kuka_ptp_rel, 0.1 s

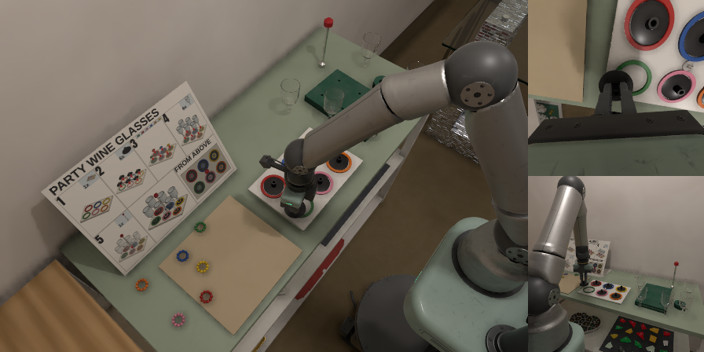R joints -7 32 16 114 -14 36 15, 480 158 67, 0 0 -100, 29 -96 0, 13. Torso joints 509. Camera 232 568 976, 35 -40 -85, -76 -65 -1

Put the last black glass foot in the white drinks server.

PTP_REL {A1 1.29, A2 -0.11, A3 -0.09, A4 0.45, A5 0.01, A6 -0.36, A7 -1.31}
GRIP(7.2)
